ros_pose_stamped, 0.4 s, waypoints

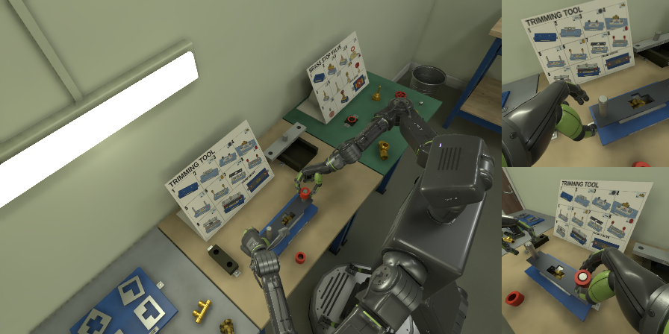R 416 -24 130, -7 61 -79, 99 14 2, 29, tips 17 24 124, 24 68 125, 6 69 125, -11 42 56, -22 42 51. L 448 226 115, -3 -44 -90, -99 13 -3, 51, tips 15 -14 124, 23 -80 125, 6 -80 125, -10 -40 66, -21 -39 60. Base. Camera 167 585 1143, 39 -47 -79, -81 -58 -6
right_pose: {position: {x: 0.4159, y: -0.0236, z: 0.1303}, orientation: {x: -0.618, y: -0.717, z: -0.218, w: 0.237}}
right_gripper: {position: 0.0286}
right_thumb: {thumb_x: 0.0167, thumb_y: 0.0245, thumb_z: 0.1242}
right_index: {index_x: 0.0242, index_y: 0.0676, index_z: 0.1253}
right_middle: {middle_x: 0.0057, middle_y: 0.0685, middle_z: 0.1247}
right_ring: {ring_x: -0.0105, ring_y: 0.0424, ring_z: 0.0561}
right_little: {little_x: -0.0219, little_y: 0.0415, little_z: 0.0514}
left_pose: {position: {x: 0.4479, y: 0.2264, z: 0.1149}, orientation: {x: 0.641, y: -0.733, z: 0.160, w: 0.159}}
left_gripper: {position: 0.0508}
left_thumb: {thumb_x: 0.0151, thumb_y: -0.0142, thumb_z: 0.1241}
left_index: {index_x: 0.0234, index_y: -0.0801, index_z: 0.1251}
left_middle: {middle_x: 0.0061, middle_y: -0.0799, middle_z: 0.1248}
left_ring: {ring_x: -0.0098, ring_y: -0.0399, ring_z: 0.0663}
left_little: {little_x: -0.0214, little_y: -0.0386, little_z: 0.0595}
base: {forward: 0.0000, left: 0.0000, turn_left: 0.000}

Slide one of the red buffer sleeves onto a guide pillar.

right_pose: {position: {x: 0.4147, y: -0.0234, z: 0.0996}, orientation: {x: -0.618, y: -0.716, z: -0.220, w: 0.240}}
right_gripper: {position: 0.0141}
right_thumb: {thumb_x: 0.0168, thumb_y: 0.0405, thumb_z: 0.1202}
right_index: {index_x: 0.0229, index_y: 0.0594, index_z: 0.1235}
right_middle: {middle_x: 0.0061, middle_y: 0.0618, middle_z: 0.1230}
right_ring: {ring_x: -0.0107, ring_y: 0.0426, ring_z: 0.0558}
right_little: {little_x: -0.0211, little_y: 0.0406, little_z: 0.0521}
left_pose: {position: {x: 0.4478, y: 0.2265, z: 0.1149}, orientation: {x: 0.641, y: -0.733, z: 0.160, w: 0.159}}
left_gripper: {position: 0.0512}
left_thumb: {thumb_x: 0.0152, thumb_y: -0.0138, thumb_z: 0.1241}
left_index: {index_x: 0.0234, index_y: -0.0802, index_z: 0.1250}
left_middle: {middle_x: 0.0061, middle_y: -0.0800, middle_z: 0.1248}
left_ring: {ring_x: -0.0099, ring_y: -0.0400, ring_z: 0.0664}
left_little: {little_x: -0.0212, little_y: -0.0386, little_z: 0.0596}
base: {forward: 0.0000, left: 0.0001, turn_left: 0.000}
